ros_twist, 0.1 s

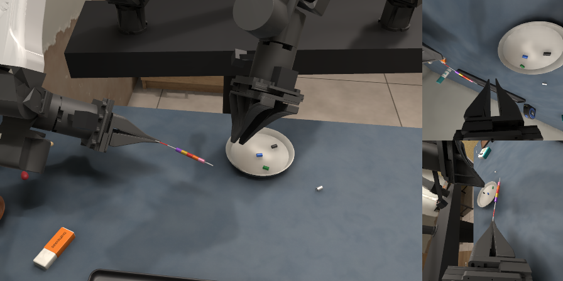R 443 -228 71, -15 86 -49, 64 -29 -71, 0. L 447 -92 79, 58 -26 -77, -15 90 -41, 12. Camera 913 -154 525, -72 3 -70, 3 100 1

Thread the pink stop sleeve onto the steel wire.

right_twist: {linear: {x: 0.000, y: 0.000, z: 0.000}, angular: {x: 0.00, y: 0.00, z: 0.00}}
right_gripper: {position: 0.000}
left_twist: {linear: {x: -0.064, y: 0.090, z: -0.012}, angular: {x: 0.85, y: 0.07, z: -1.48}}
left_gripper: {position: 0.012}
